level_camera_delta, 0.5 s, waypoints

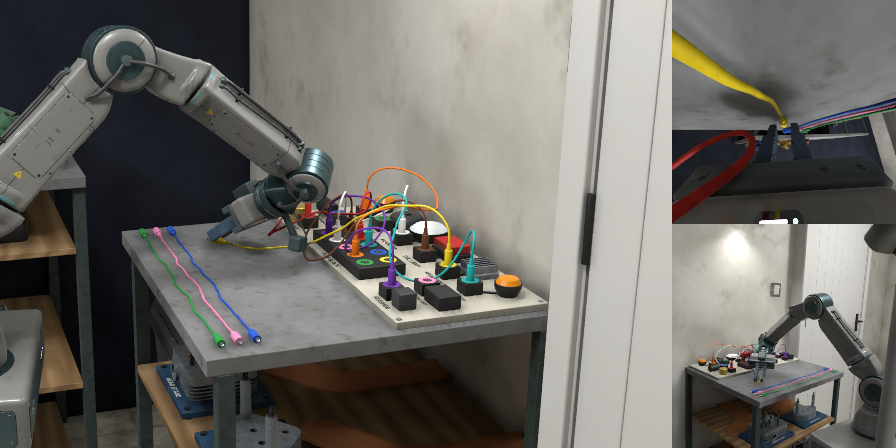R -188 583 1830, -69 58 44, -54 0 -84, 18. Base. Camera 606, 1 29 96, 100 -2 0

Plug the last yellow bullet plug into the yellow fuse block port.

R499508501500500500482 B500500500
